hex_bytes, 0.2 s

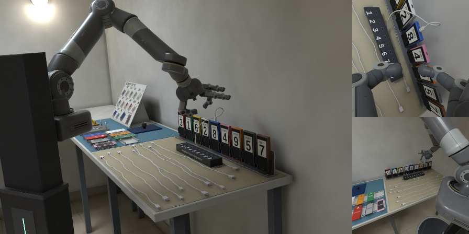R 86 298 1619, 36 76 54, 89 -44 4, 28, tips 0 -27 158, 30 125 157, 0 24 160, -30 125 157. Base. Camera 537, -1 19 98, 100 7 0

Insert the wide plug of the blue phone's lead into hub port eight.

7327A28687748F9A0FCFC800800800800800800800800800800800800800800800
